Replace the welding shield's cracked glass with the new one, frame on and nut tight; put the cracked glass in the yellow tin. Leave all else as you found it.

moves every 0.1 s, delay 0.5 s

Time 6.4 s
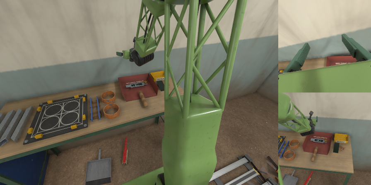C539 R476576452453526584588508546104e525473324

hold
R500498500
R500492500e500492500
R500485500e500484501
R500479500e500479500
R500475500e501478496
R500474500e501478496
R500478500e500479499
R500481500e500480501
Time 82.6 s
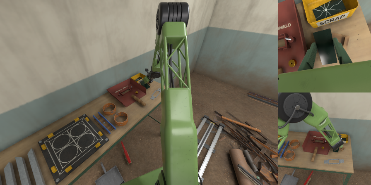C539 R512669491462581544574497568050e536521402

hold
hold
hold
R500501499
hold
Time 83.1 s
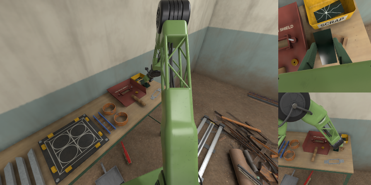C539 R512667491462581544574497568050e536519400

R500500500
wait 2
R500489500500501501500
R498478499500503501500
R491471495498510500500
R483472492496519500500
R477479489496525501500
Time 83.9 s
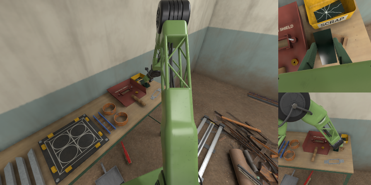C539 R512667491462581544574497568050e536519400

R476488488496527501500
R476496488495527501500
R476499487495528501500
R476502487495528501500
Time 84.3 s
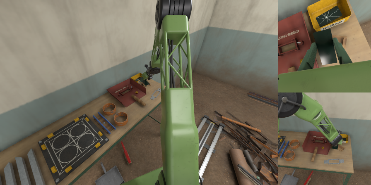C539 R509658489467582546581500559050e534513394

R476505486495527501500
R477508485495527501500
R476511485494527501500
R476514485493527500500
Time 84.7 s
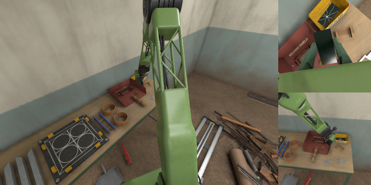C539 R499653484485585551597504522050e521506386

R476517484493527500500
R477518485494527500500
R478517485494525500500
R482520488495520500500
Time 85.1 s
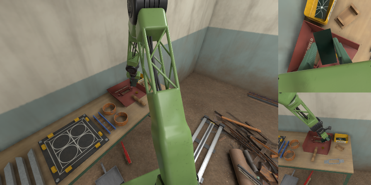C539 R488656478504589546598506480050e508507383

R487521491496515500500
R493519495497508501500
R498513498
R500506500
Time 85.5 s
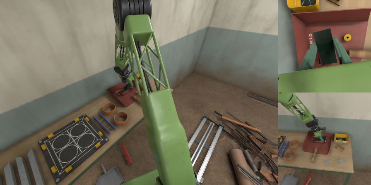C539 R478663471520593532581503442050e494512385

R500502501500500500500
hold
hold
R500500500
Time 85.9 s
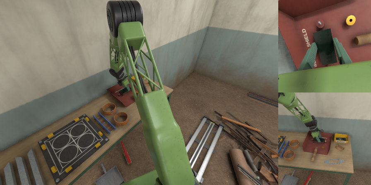C539 R473671468525594523569499428050e487519389

hold
hold
hold
R500500500500500499500
R500501500
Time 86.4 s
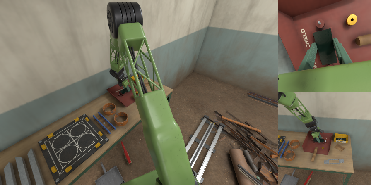C539 R473672468524594523569500428050e486520390

hold
R500502500
R500503499
R500504500
R500504500
R500504500
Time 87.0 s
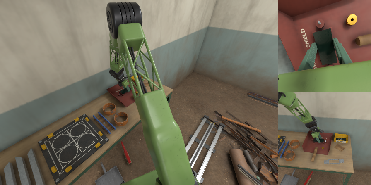C539 R473672468525594523569499428050e486520390

hold
hold
R500500500500500500510
hold
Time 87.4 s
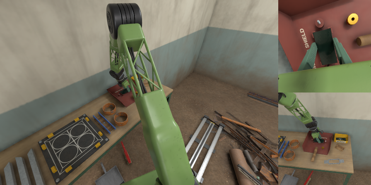C539 R473674468525594523569499428050e486521391

hold
hold
hold
hold
R500489500
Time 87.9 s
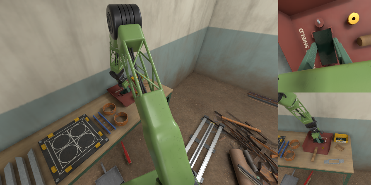C539 R473674468525594523569499428052e485522391

R502477500501500500497
R509467498502499499500
R518465498503498497500
R531469496505497495500
R542476494507496494500
